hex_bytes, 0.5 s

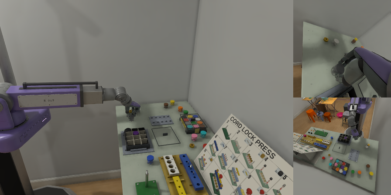R -88 656 1103, 0 100 0, 57 0 82, 28, tips 15 25 122, 24 68 123, 6 68 123, -9 31 75, -17 31 66. Base. Camera 1539, 1 43 90, 100 -1 0

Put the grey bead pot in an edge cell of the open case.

539409741800800800DAE8008008008008008008008008008027F27CE7F97F37BB800800800
